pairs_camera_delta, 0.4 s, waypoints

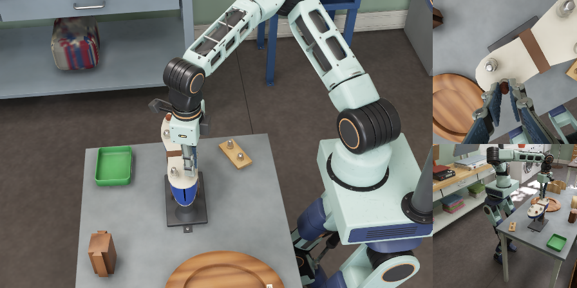R -62 52 1380, 2 68 73, 19 -72 67, 15. Base. Camera 1267, -2 -68 -73

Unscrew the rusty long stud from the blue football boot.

position x=-1 y=+1 z=+0 rotation rx=+0.0 ry=+0.0 rz=+0.1 grip=+15 | base forward=+0 left=+0 turn_left=+0.0
